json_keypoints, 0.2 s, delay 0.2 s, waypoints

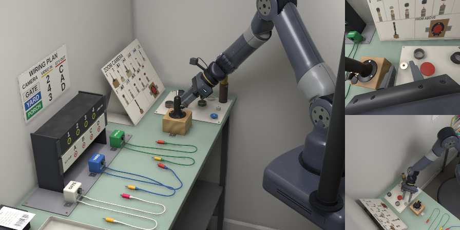R 631 106 48, 41 58 -70, 82 -58 0, 40. Camera -671 1115 912, 70 -52 -49, -60 -80 0
{"arm": {"points": [581.0, 36.6, 132.2, 606.1, 123.7, 48.0, 654.9, 89.3, 48.1]}}

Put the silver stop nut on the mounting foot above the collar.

{"arm": {"points": [592.8, 52.6, 100.0, 618.1, 139.7, 16.0, 666.8, 105.3, 16.1]}}
